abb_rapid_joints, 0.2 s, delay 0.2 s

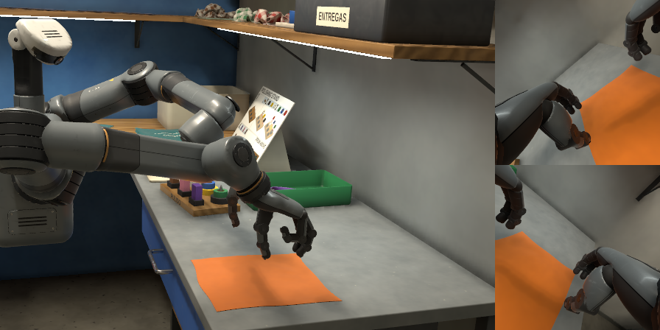R joints 64 128 -67 132 89 -40 35, 490 -432 106, 7 0 -100, 100 -5 7, 48, tips 17 14 124, 26 79 125, 6 79 125, -13 40 67. L joints 121 11 -87 68 -97 75 -98, 493 -246 104, 5 0 -100, -100 6 -5, 48, tips 17 -14 124, 26 -79 125, 6 -79 125, -13 -40 66. Torso joints 459. Base. Camera 21 -1466 549, 34 91 -24, 94 -34 5
T_ROB_R: MoveAbsJ [64.0,128.3,-67.4,131.7,89.3,-39.8,34.7], vmax, fine, tool0;
T_ROB_R: g_MoveTo 47.9;
T_ROB_R: Set_thumb [17.0,14.3,123.9];
T_ROB_R: Set_index [26.4,78.7,124.8];
T_ROB_R: Set_middle [5.6,78.7,124.8];
T_ROB_R: Set_ring [-13.1,40.4,67.1];
T_ROB_L: MoveAbsJ [121.1,10.8,-87.3,67.9,-97.0,74.9,-97.6], vmax, fine, tool0;
T_ROB_L: g_MoveTo 48.1;
T_ROB_L: Set_thumb [16.9,-14.2,123.8];
T_ROB_L: Set_index [26.5,-78.9,124.5];
T_ROB_L: Set_middle [5.6,-78.8,124.7];
T_ROB_L: Set_ring [-13.1,-39.8,66.2];
Set_torso [458.8];
Set_base [0.0,0.0,0.0];

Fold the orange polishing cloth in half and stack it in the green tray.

T_ROB_R: MoveAbsJ [60.8,128.1,-69.4,133.7,82.5,-37.0,41.3], vmax, fine, tool0;
T_ROB_R: g_MoveTo 48.0;
T_ROB_R: Set_thumb [17.1,14.2,123.9];
T_ROB_R: Set_index [26.4,79.4,124.7];
T_ROB_R: Set_middle [5.6,78.6,124.8];
T_ROB_R: Set_ring [-13.2,40.4,67.2];
T_ROB_L: MoveAbsJ [118.9,10.7,-88.9,69.4,-98.5,72.4,-97.0], vmax, fine, tool0;
T_ROB_L: g_MoveTo 48.0;
T_ROB_L: Set_thumb [17.1,-15.0,123.7];
T_ROB_L: Set_index [26.7,-79.0,124.4];
T_ROB_L: Set_middle [5.6,-78.5,124.1];
T_ROB_L: Set_ring [-13.3,-40.1,65.5];
Set_base [0.1,0.0,0.0];
